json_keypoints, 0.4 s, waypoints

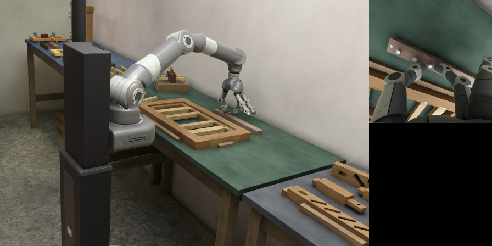R 774 163 953, 0 -2 -100, 39 -92 2, 18, tips 0 -22 176, 30 122 159, 0 19 178, -30 123 158. Base. Camera -623 -1294 1584, 57 75 -34, 81 -58 9
{"arm": {"points": [773.5, 165.6, 1072.8, 766.5, 180.9, 952.4, 781.3, 146.0, 953.1], "thumb": [0.0, -22.0, 175.9], "index": [30.3, 122.5, 159.0], "middle": [0.0, 19.2, 178.2], "ring": [-30.3, 123.2, 158.4]}, "base": [0.0, 0.0, 0.000]}

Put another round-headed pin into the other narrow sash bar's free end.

{"arm": {"points": [773.8, 165.2, 1071.7, 768.7, 176.2, 951.5, 779.9, 149.7, 952.0], "thumb": [0.0, -17.0, 175.9], "index": [30.3, 125.0, 156.6], "middle": [0.0, 14.2, 178.2], "ring": [-30.3, 125.0, 156.2]}, "base": [0.0, 0.0, -0.001]}
